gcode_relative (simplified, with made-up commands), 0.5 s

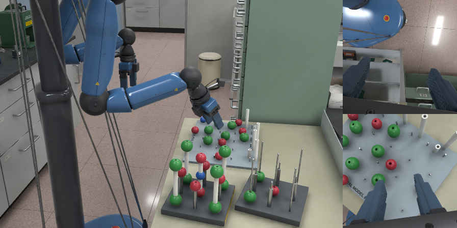R 424 -207 138, 49 15 -86, 31 -95 0, 47. L 196 216 148, 0 0 -100, 54 84 0, 94. Base. Camera -114 -1432 761, 27 87 -41, 96 -29 0

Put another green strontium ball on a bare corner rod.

T1 G91 G1 X3.1 Y62.3 Z-54.9 A0.3 B-0.9 C3.0 S46.6
